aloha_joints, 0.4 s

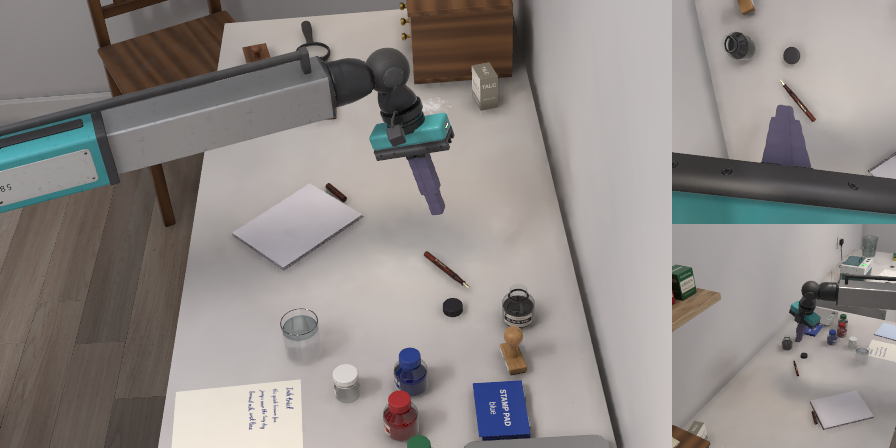R joints -17 91 332 -11 -79 -57, 934 210 905, 25 -13 -96, -93 25 -28, 0. Torso joints 624. Camera 877 -1291 2124, -6 77 -64, 100 0 -9
[-0.291, 1.592, 0.332, -0.199, -1.383, -0.989, 0.00, 0.624]

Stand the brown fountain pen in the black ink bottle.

[-0.301, 1.587, 0.334, -0.214, -1.389, -1.623, 0.00, 0.624]
